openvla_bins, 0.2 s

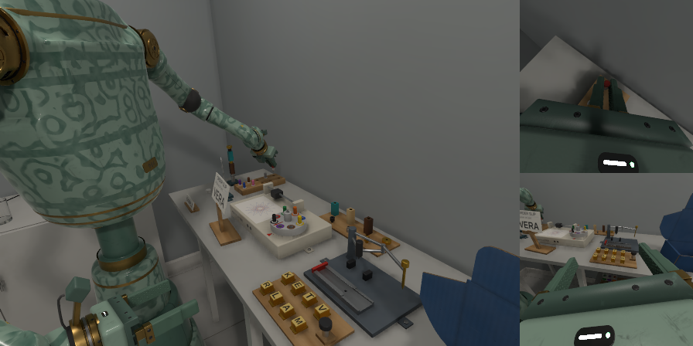R -144 212 520, 77 -21 60, 61 -2 -79, 110. L 59 -42 1413, 44 51 74, 80 15 -58, 10. Base. Camera 543, -8 -93 -35

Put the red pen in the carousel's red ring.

128 128 128 128 128 128 255 126 100 105 128 128 128 1 128 128 128
